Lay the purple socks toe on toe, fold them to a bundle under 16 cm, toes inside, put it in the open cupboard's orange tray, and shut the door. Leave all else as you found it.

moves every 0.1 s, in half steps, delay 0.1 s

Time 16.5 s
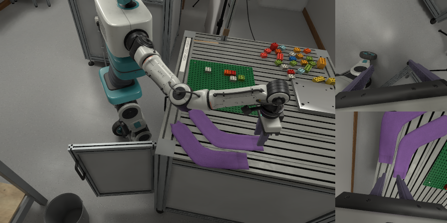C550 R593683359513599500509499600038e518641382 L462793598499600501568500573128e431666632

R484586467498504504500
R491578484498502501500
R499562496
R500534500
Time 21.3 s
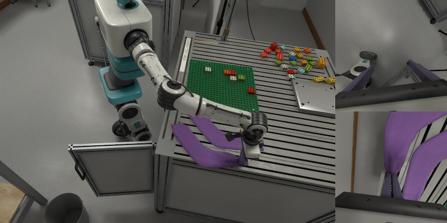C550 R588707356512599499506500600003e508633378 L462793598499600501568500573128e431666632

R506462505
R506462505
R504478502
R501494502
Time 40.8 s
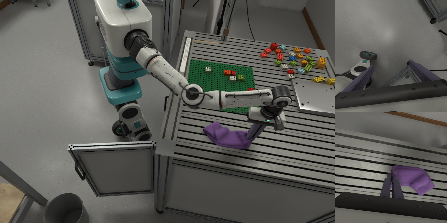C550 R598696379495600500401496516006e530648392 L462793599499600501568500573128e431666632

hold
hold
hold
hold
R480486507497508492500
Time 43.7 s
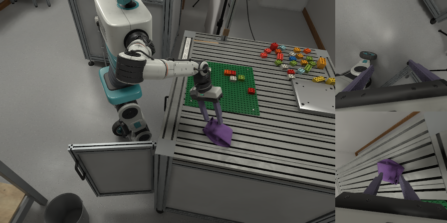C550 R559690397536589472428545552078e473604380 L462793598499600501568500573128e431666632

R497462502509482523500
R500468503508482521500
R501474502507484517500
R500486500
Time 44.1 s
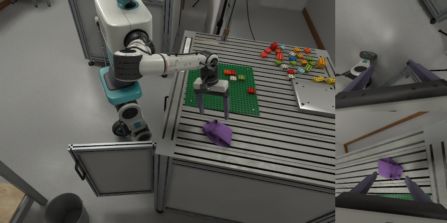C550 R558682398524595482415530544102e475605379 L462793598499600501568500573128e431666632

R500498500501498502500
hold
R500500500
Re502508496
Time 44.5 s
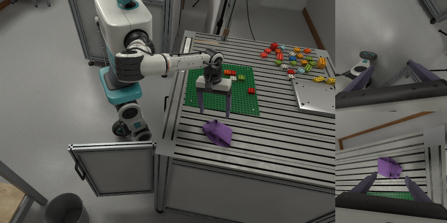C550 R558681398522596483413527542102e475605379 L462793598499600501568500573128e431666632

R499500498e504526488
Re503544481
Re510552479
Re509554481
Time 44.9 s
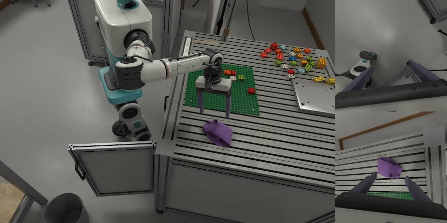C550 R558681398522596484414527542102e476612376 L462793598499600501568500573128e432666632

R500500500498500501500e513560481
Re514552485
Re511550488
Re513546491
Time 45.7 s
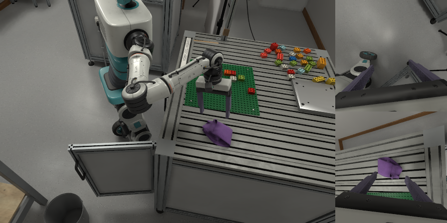C550 R558681398522596483413527542102e480631372 L462793598499600501568500573128e432666632

R500500500
B497500495
B492500484
B485500471
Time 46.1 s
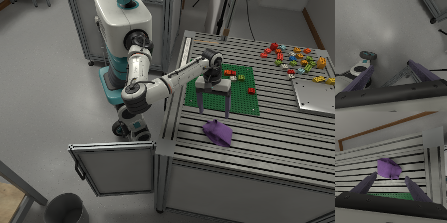C550 R555681395521596482414527544102e476631370 L463793597499600501570500572128e433666632

R498498497 B479501459
R498500497 L502498499 B473501449
R496500498 B468502440
B465502433
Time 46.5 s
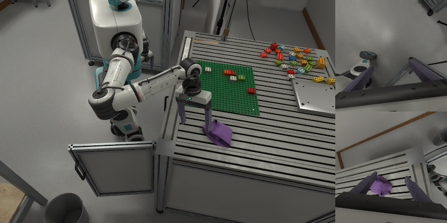C550 R526681374518596479422527556102e445631363 L467793589499600501580500560128e443666627

B463503429
B462503427
B463503427
R500498500500502500500 B464502430
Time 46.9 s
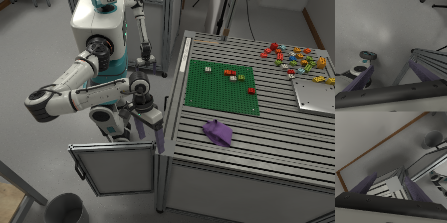C550 R480681353513596476437527573102e398631361 L471793576500600501591500541128e456666619

B467502435
B470502442
R501500502 B475501451
B481500462
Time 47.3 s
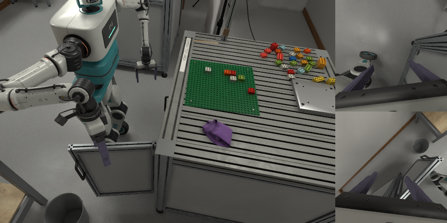C550 R436681344509596474453527584102e360631367 L471793564500600501598500522128e464666610

R503502500 B487500475
L500502500 B494500488
R506500501 L500502503
hold
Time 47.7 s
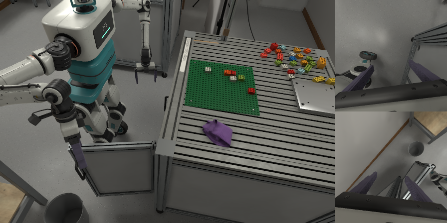C550 R430681344507596473456527585102e351631369 L471793563500600501598500519128e466666608

R502500499500498500500
hold
R498500501500500500500
hold
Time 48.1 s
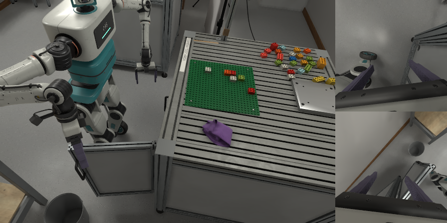C550 R430681344508596473455527585102e351631369 L471793563500600501598500519128e466666608

R500500500
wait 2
R506500501498498501526
R530500508494488502500
R559502518488476504500
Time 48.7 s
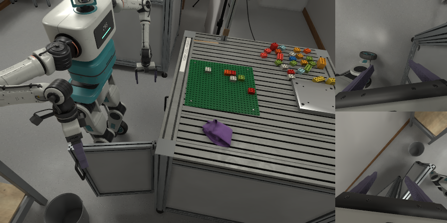C550 R431681344508596472454528584102e353631368 L471793563500600501598500519128e466666608

R574502522483470504500
R578502521483468504500
R578500521483468504500
R578500521483468504500
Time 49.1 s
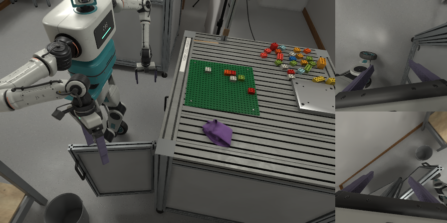C550 R447681349512592464435535567128e369634360 L471793563500600501598500519128e466666608

R578502521483468504500
R578502521482468503500
R579500523482468503500
R579500523483468504500
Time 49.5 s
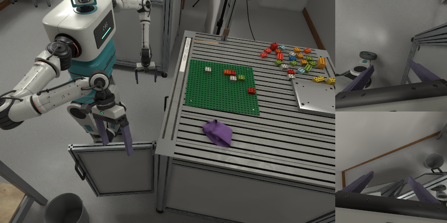C550 R465682354519587455420540544128e386639355 L471793563500600501598500519128e466666608

R578500524483470504500
R578500524483468504500
R579500523483468504500e566512503
R580500524484468501500e558510506
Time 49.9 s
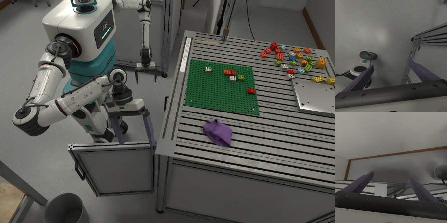C550 R482682359527582450410540518128e403644356 L471793563500600501598500519128e466666608

R580500524484468501500
R578502524483468504500
R579500525483468504500
R579500525482468503500
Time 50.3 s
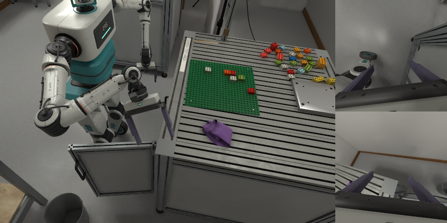C550 R500682364537577448408538490128e416647358 L471793563500600501598500519128e466666608

R579500525482468503500
R579500525483468504500
R580500527485468503500
R580500527484468501500
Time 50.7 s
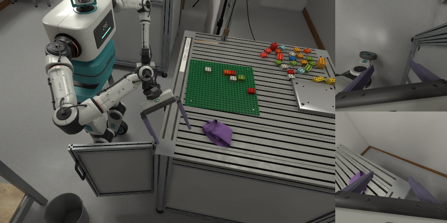C550 R518682370547572449412531463128e427649363 L471793563500600501598500519128e466666608

R579500525482468503500
R579500525483468504500
R578500528485468503500
R578502528484468501500e534496520
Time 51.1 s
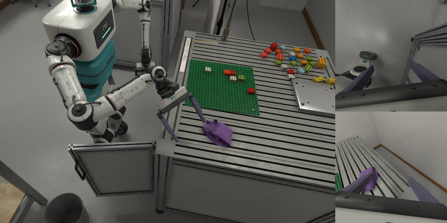C550 R538682377558567454425521437128e437650368 L471793563500600501598500519128e466666608

R578502528484466501500e535492522
R578500528483466504500
R578500528483468504500
R578500528485468503500
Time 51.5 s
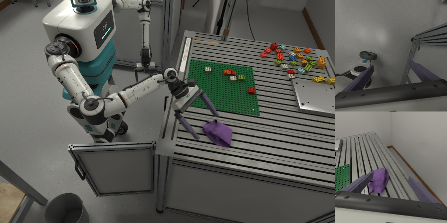C550 R553683383566564460441511420128e445648374 L471793563500600501598500519128e466666608

R574500526487470502500
R565502523487472502500
R539502514
R512498504499494498500
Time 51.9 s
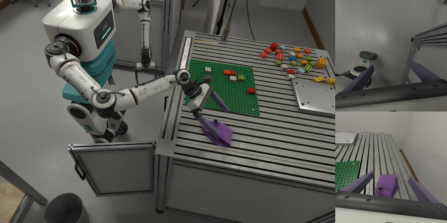C550 R569683389572562468459500409128e452647380 L471793563500600501598500519128e466666608

hold
hold
R507528500
R516554499
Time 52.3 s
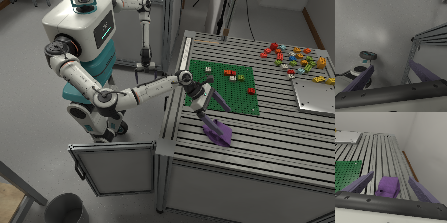C550 R569683389573561469460500408128e452649380 L471793563500600501598500519128e466666608

R516562499
R513558498
R509554499500500500500
R506548498
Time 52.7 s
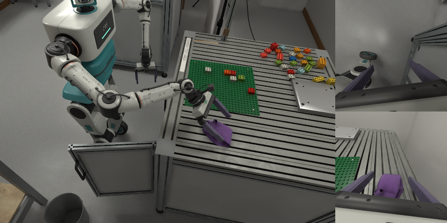C550 R573698388573561469460500408128e453654383 L471793563500600501598500519128e466666608

R503544498
R502540499500500500460
R502526499500500500460
R500510500500500500460
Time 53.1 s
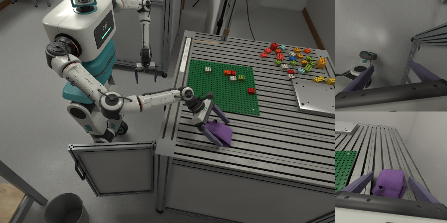C550 R573706388572561469460500408128e454658385 L471793563500600501598500519128e466666608

R500504500
R500504500
R500504500500500500460
R500504500500500500490
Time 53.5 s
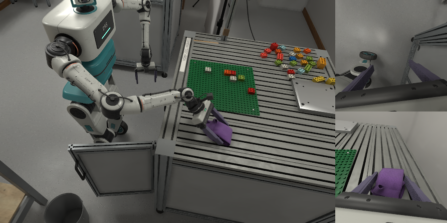C550 R573706388572561468460500408068e454658385 L471793563500600501598500519128e466666608

R502504499501500502490
R500504497501500502490
R500504497500500500490
R502504499500500500490
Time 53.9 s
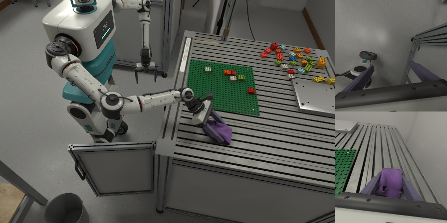C550 R573706388572562469460500408058e454658385 L471793563500600501598500519128e466666608

R502504499500500500490
R502504499500500500490
R500504497500500500490
R502504499500500500490
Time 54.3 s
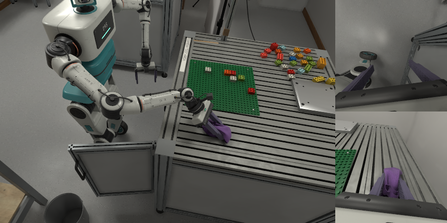C550 R573706388572561469460500408039e454658385 L471793563500600501598500519128e466666608

R502504499501500502490
R502504499501500502490
R502504499500500500490
R500504500500500500490
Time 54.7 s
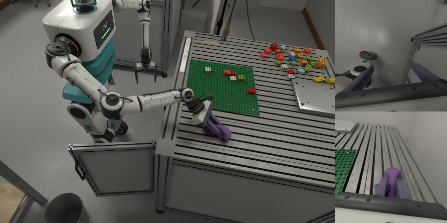C550 R573706388572562469460500408023e454658385 L471793563500600501598500519128e466666608

R500504500500500500490
R500504500500500500490
R500504500500502500490
R500504500501502502491
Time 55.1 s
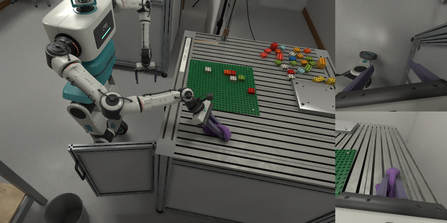C550 R573706388572561468460500408019e454658385 L471793563500600501598500519128e466666608

R498484501501500502491
R492454503500500500491
R489430508
R485424513
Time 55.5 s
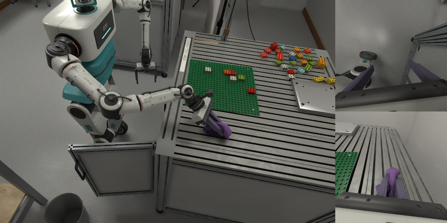C550 R572697389572561468460500408018e453654383 L471793563500600501598500519128e466666608

R470434533501494502500
R450450557503484505500e474472467
R437464574503478508500
R432474581503478508500
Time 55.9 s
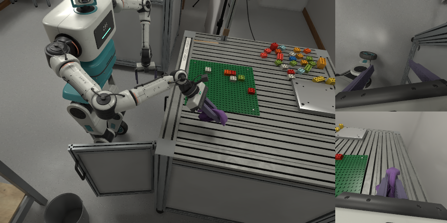C550 R562685400573564477470500405018e448648377 L471793563500600501598500519128e466666608

R430478585503478508500
R427480585503478508500
R427482585501480509500
R427484585500482507500
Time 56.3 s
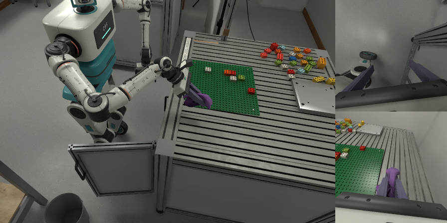C550 R545681418573568489485500401018e444646373 L471793563500600501598500519128e466666608

R427488588500482507500
R426490586501482509500
R426490586501484509500
R426494586501486509500
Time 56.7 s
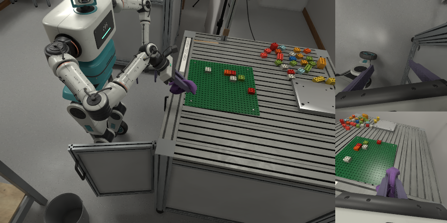C550 R529678437570571498497500400018e446644374 L471793563500600501598500519128e466666608

R425498584501488509500
R425500584501490509500
R425504584501490509500
R424506583500492510500
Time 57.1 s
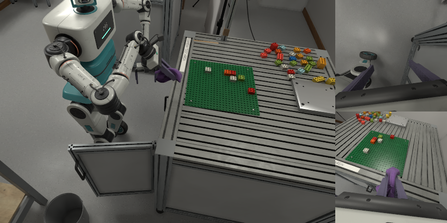C550 R510678457565576503505500400018e453643381 L471793563500600501598500519128e466666608

R424508580499494508500
R424512580499496508500e550478568
R433512571500498507500e539454563
R444512556500498507500e527444552
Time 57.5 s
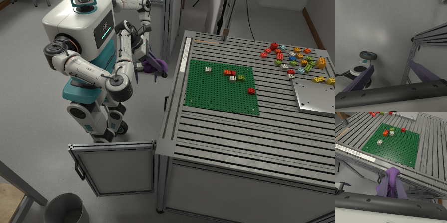C550 R495680472561579503506500400018e463637396 L471793563500600501598500519128e466666608

R465508534e513460530
hold
hold
hold
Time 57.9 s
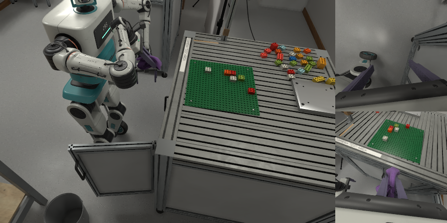C550 R491681476559580504507500400018e465631400 L471793563500600501598500519128e466666608

hold
R500500500500498500500
hold
hold
L500502500
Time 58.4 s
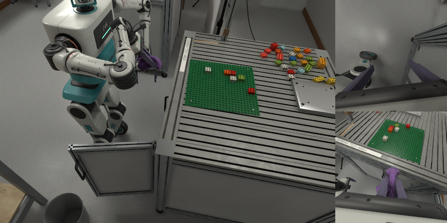C550 R491681476559580504507500400018e465632400 L471793563500600501598500519128e466666608

R500508503e501508502 L500508500e500508500
R500518500e501518502 L500516500e500518500
R500528500e500528500 L500526500e498528501
R500536500e499536498 L500536500e500536500
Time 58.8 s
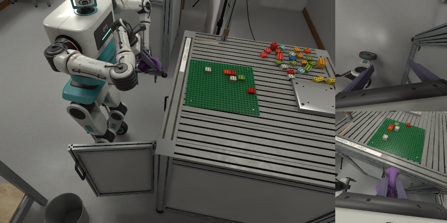C550 R491686476559580504507500400018e465635400 L471798563500600501598500519128e466670608

R500546500e500542500 L500546500e502544496
R500548500e500544500 L500548500e502544496
R500544500e500542500 L500546500e500542497
R500536500e500538500 L500538500e500538500
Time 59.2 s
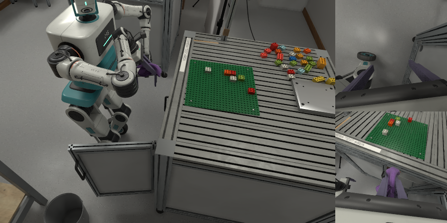C550 R491696476559580504507500400018e465645400 L471808563500600501598500519128e467680607

R500536500e500536500 L500536500e500536500
R500532500e500534500 L500532500e500534503
R500534500e500536500 L500536500e500536503
R500540500e500540500 L500540500e500540500
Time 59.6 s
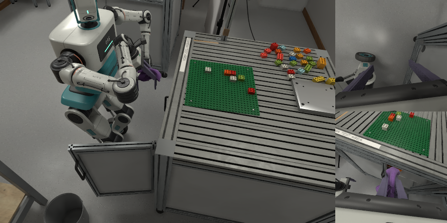C550 R491704476559580504507500400018e465653400 L471817563500600501598500519128e466688607

R500540500e500538500 L500538500e500538500
R500536500e500536500 L500536500e500536500
R500534500e500534500 L500534500e500536500
R500534500e500536500 L500534500e500536500
